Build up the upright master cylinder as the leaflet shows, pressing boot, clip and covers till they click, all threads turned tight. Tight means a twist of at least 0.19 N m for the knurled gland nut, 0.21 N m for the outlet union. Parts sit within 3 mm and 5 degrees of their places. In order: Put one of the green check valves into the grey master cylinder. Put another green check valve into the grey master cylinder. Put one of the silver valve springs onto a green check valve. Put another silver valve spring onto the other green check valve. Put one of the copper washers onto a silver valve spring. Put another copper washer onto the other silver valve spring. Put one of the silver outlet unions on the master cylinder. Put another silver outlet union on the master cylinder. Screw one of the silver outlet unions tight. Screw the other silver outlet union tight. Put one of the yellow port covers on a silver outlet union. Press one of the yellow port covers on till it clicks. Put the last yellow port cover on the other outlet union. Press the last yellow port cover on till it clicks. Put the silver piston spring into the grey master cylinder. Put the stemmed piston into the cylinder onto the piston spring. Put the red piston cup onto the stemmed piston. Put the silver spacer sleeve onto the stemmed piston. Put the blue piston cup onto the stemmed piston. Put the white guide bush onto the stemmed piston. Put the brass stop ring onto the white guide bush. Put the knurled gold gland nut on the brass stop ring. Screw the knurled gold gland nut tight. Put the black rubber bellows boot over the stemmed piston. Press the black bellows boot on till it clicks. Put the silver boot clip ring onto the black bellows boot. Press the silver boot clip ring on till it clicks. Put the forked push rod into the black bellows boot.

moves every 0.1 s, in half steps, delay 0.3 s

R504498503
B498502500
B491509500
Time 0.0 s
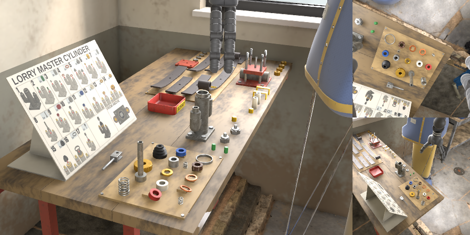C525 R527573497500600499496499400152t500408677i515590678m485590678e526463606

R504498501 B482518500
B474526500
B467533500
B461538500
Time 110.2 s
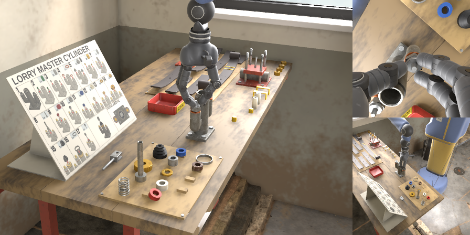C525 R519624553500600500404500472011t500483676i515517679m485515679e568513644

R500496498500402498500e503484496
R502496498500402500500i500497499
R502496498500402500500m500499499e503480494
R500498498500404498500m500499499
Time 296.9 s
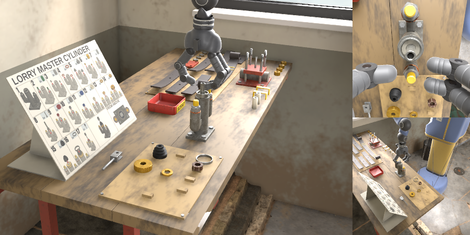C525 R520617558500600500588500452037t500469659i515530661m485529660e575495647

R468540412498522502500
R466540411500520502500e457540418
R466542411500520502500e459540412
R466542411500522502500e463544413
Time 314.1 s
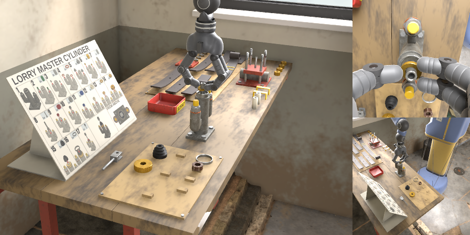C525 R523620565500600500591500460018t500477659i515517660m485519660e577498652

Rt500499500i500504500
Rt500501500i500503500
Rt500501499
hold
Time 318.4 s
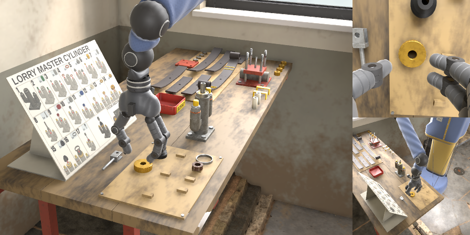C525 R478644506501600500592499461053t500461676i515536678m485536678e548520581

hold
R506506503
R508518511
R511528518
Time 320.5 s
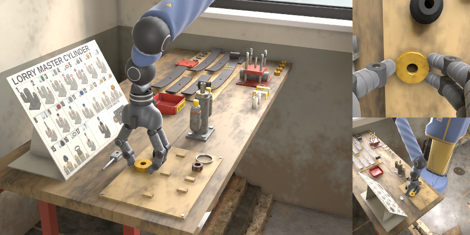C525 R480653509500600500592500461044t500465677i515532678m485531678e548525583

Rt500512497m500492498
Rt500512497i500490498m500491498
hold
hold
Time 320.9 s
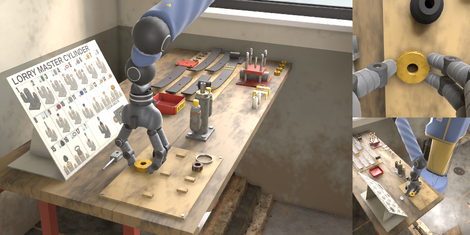C525 R480653509500600500592500461041t500468676i515532678m485531678e548525583

hold
R502474498
R504450501
R511426510
R521418522
R534422542502500498500
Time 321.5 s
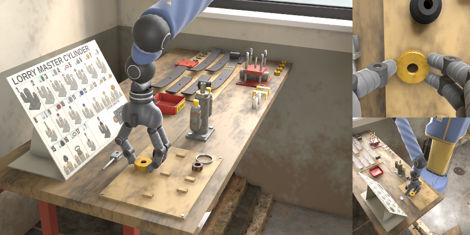C525 R480650509500600500592500461041t500468676i515531678m485531678e548524584

R549436559
R556446568e522456578
R559450572
R561454573
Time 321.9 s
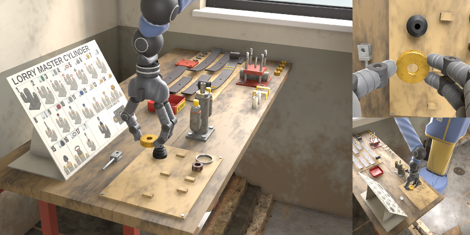C525 R485635516500600501592500461041t500468676i515531678m485531678e551513592

R561454573503502496500
R561454573
R560452570e537468573
R559454572503500496500e539468571
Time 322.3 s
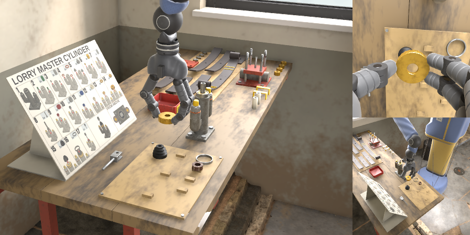C525 R498625531500600501592501460041t500468676i515531678m485531678e557504611

R558454568e540468565
R551460561e543450547
R546466554e543448537
R538470541502500498500
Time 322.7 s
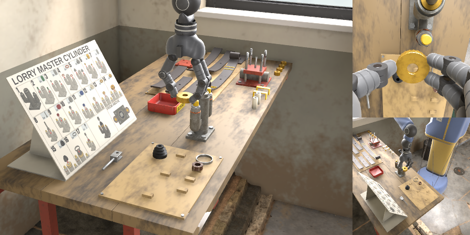C525 R510616547501600502592500460041t500468676i515531678m485531678e565496628

R529476531
R516486517
hold
hold
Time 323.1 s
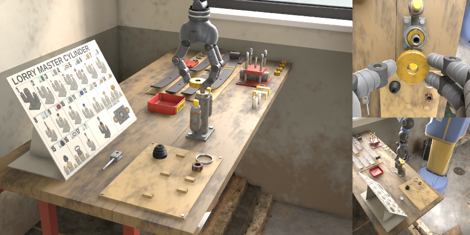C525 R519609558501600503592500460041t500468676i515531678m485531678e575486639

hold
R502496498
R506496503
R507496507
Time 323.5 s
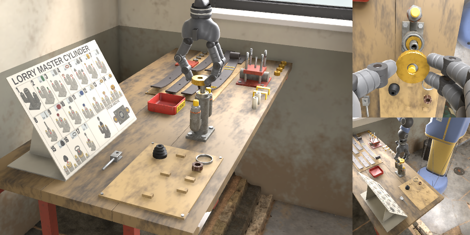C525 R520609559502600503592500460041t500468676i515531678m485531678e576486641

R507498509
R507498507
R507498507
R507496507
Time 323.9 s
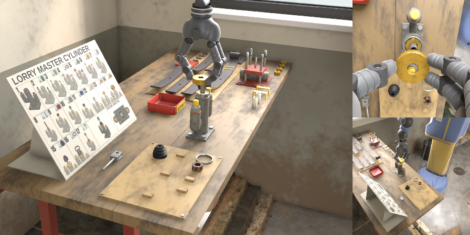C525 R521609561502600503592500460041t500468676i515531678m485531678e577486642

R507496507
R507496509
R507496509
R507498507
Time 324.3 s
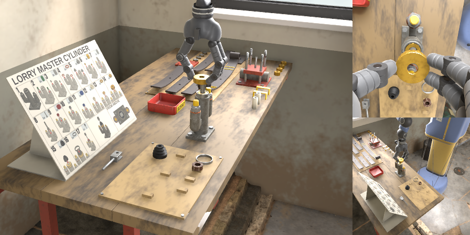C525 R522609563502600503592500460041t500468676i515531678m485531678e578486644

R507500505
R505502505
R504502503
R502502498
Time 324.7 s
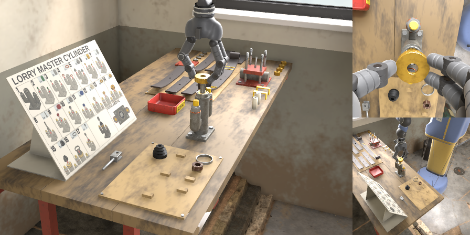C525 R523609565502600503592500460041t500468676i515531678m485531678e579486646

R503502496
hold
R502502498
R502502498
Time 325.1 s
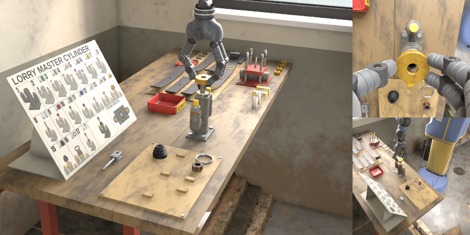C525 R523611565502600503592500460041t500468676i515531678m485531678e579487646

R502504498
R502506498
R502508498
R503508496
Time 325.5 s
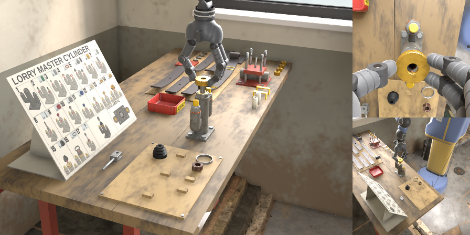C525 R523612565502600503592500460041t500468676i515531678m485531678e579488647

R503508496e494506497
R502508498e496504497
R502506498
R503506496
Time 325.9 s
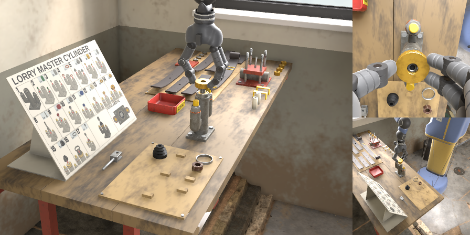C525 R523614565502600503592500460041t500468676i515531678m485531678e578489647

R502508498
R502508498
R500506498
R502506498
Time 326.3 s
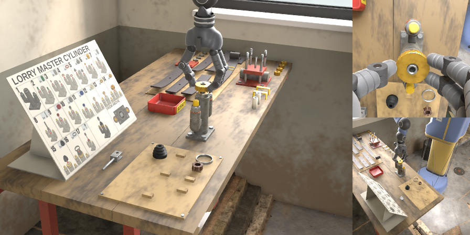C525 R523616565502600503592499460041t500468676i515531678m485531678e577490646

R502508498
R502508498
hold
hold
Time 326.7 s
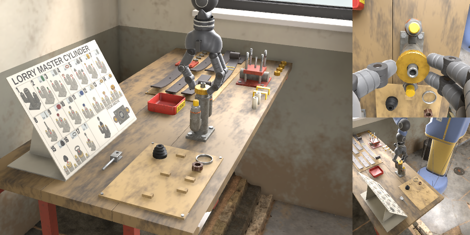C525 R523619566502600503592499460041t500468676i515531678m485531678e577491646

hold
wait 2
R504496499498512502500
R504496499495526505500
R504496501495544505500
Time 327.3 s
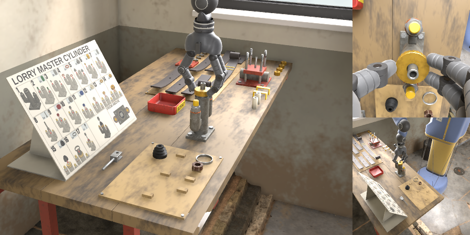C525 R523620565502600503592499460041t500468676i515531678m485531678e576492646

R504496501497560504500e502518514
R502498498500578502500
R502498498500590500500
R504498499500596500500e496524510
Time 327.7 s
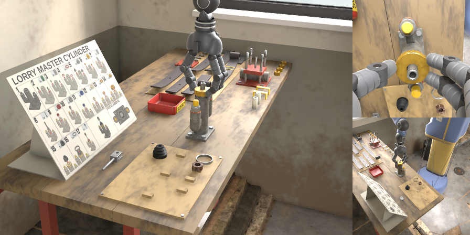C525 R523620566500600500580500439041t500467676i515531678m485531678e578494650

R504498499502598502500
R504496499502598502500
R504498499502596502500e497524508
R504498499502596502500
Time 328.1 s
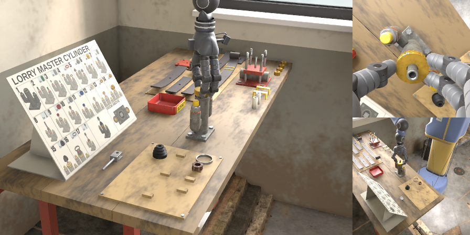C525 R523620566500600500526499403041t500467676i515531678m485531678e577498652

R504496499502596500500e497518506
R504498499500596500500
R505498497500596502500
R504498499502598502500e497520506
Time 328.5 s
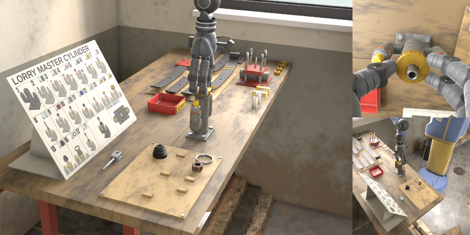C525 R523620566500600500455500410041t500468676i515531678m485531678e577503654

R503498496502596500500
R503498496502596500500
R502498498500586502500e497518504
R502498498500548502500
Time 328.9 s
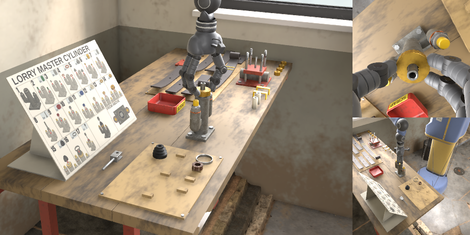C525 R524620566500600500408500461041t500468676i515531678m485531678e577507656

R502496498500516500500
hold
R502498498
Rt500507498i500493498m500494498
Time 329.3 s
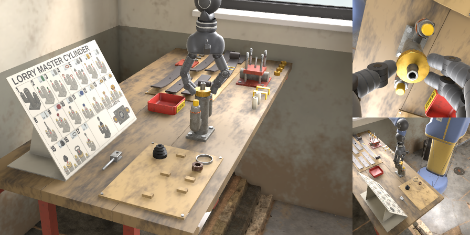C525 R524620565500600499400500509041t500468676i515531678m485531678e576509656

R502498498500494500500t500502500i500498500m500499500e501492496
R502498498500488500500t500499500i500501500m500501500e501486494
R502498498500482500500t500498500i500502500m500502500
R502498498500470500500t500497500i500503500m500503500
R502498498500440498500e499490494
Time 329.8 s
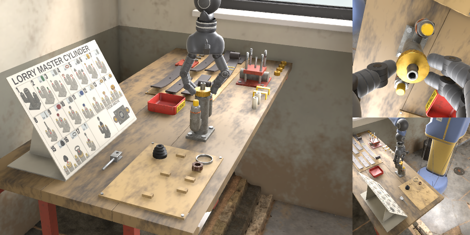C525 R524620565500600499400500508042t500467677i515532678m485531678e576508656

R500496498500416498500m500502500
R500496498500406500500e501484492
R502496498500404500500t500499500
R502496498500404498500e501484494
